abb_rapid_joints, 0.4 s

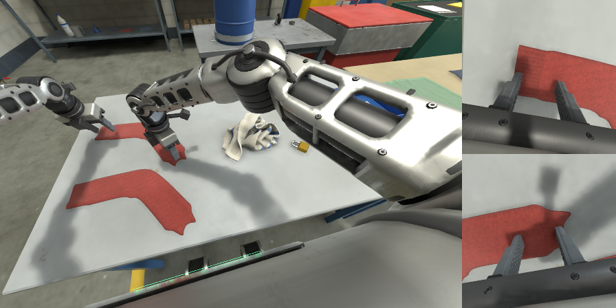R joints 89 -17 -120 47 -69 68 -59, 479 107 17, 0 0 -100, -88 -48 0, 49. L joints 82 37 -101 46 95 -57 4, 640 351 35, 30 -4 -95, -10 -99 1, 50. Torso joints 409. Base. Head -14 54. Camera 111 -18 453, 57 -14 -81, -24 -97 0
T_ROB_R: MoveAbsJ [89.0,-17.0,-120.2,47.1,-69.2,67.9,-58.6], vmax, fine, tool0;
T_ROB_R: g_MoveTo 49.0;
T_ROB_L: MoveAbsJ [82.5,36.5,-100.6,46.0,95.5,-57.2,3.7], vmax, fine, tool0;
T_ROB_L: g_MoveTo 50.3;
Set_torso [409.4];
Set_base [0.0,0.0,0.0];
Set_head [-14.1,54.0];

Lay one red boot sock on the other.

T_ROB_R: MoveAbsJ [87.2,-17.3,-119.4,45.5,-70.9,68.2,-59.0], vmax, fine, tool0;
T_ROB_L: MoveAbsJ [79.3,33.9,-99.6,40.7,96.1,-55.2,1.0], vmax, fine, tool0;
